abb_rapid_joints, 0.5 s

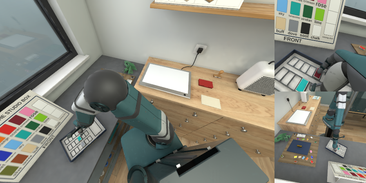R joints -59 28 125 -9 43, 291 456 39, -29 31 -90, 89 43 -14, 19, tips 15 22 124, 16 68 125, 7 44 74. Torso joints 568. Base. Camera 7 144 710, 54 -22 -81, -37 -93 0
MoveAbsJ [-59.4,27.5,125.4,-9.0,43.2], vmax, fine, tool0;
g_MoveTo 18.9;
Set_thumb [14.7,21.9,124.5];
Set_index [16.0,68.0,124.6];
Set_middle [6.7,43.5,73.8];
Set_torso [568.1];
Set_base [0.0,0.0,0.0];

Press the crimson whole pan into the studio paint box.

MoveAbsJ [-59.2,26.8,124.9,-6.8,43.0], vmax, fine, tool0;
g_MoveTo 22.3;
Set_thumb [14.7,22.0,124.5];
Set_index [13.3,76.6,126.2];
Set_middle [6.6,43.6,74.0];
Set_torso [567.2];
